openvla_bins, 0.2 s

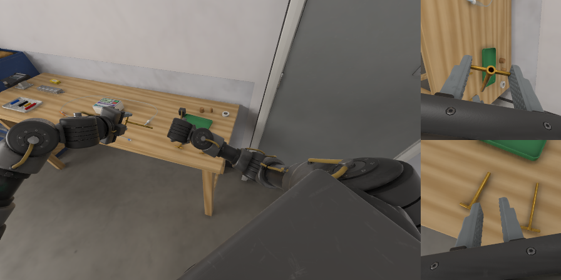R -116 -23 773, -6 4 100, 97 -24 7, 23. L -316 -69 613, 4 -23 97, 43 -87 -23, 49. Camera 672, 0 -68 -73

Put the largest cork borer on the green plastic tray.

123 116 147 102 148 165 52 128 128 128 128 128 128 90
